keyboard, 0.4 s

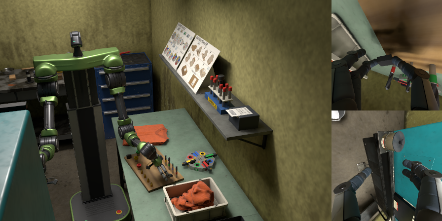R -636 1158 1207, 18 74 -65, 20 -67 -71, 70, tips 0 -44 146, 12 43 147, -12 43 147. L -12 1322 1659, 55 81 -22, -6 31 95, 42, tips 0 20 144, 12 -54 147, -12 -26 148. Base. Camera 1386, -1 46 89, 100 1 0

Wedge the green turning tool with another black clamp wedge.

L> a20 r4 w9 k20 q8 j17 x15
